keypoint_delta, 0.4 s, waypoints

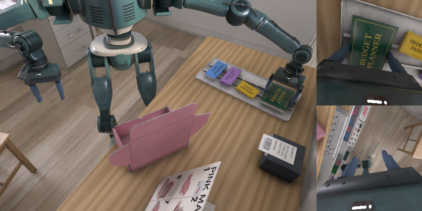R -393 585 560, 4 98 -20, -98 0 -18, 70. L 546 715 695, -8 99 -11, -78 0 62, 104. Base. Camera 744, 0 75 66, 100 0 0

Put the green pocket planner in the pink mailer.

L498452503510501491490500507 B500500500
